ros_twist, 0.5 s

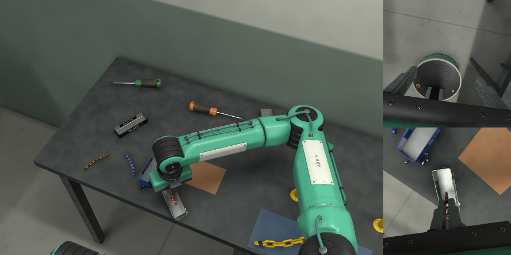R 503 -393 69, 1 -1 -100, -66 -75 0, 6. L 500 -33 212, 0 0 -100, 0 -100 0, 110. Camera 216 88 1115, 25 -55 -80, -91 -40 -1

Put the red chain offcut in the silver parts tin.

right_twist: {linear: {x: -0.002, y: 0.001, z: -0.074}, angular: {x: 0.02, y: 0.00, z: 0.00}}
right_gripper: {position: 0.000}
left_twist: {linear: {x: 0.000, y: 0.000, z: 0.000}, angular: {x: 0.00, y: 0.00, z: 0.00}}
left_gripper: {position: 0.110}
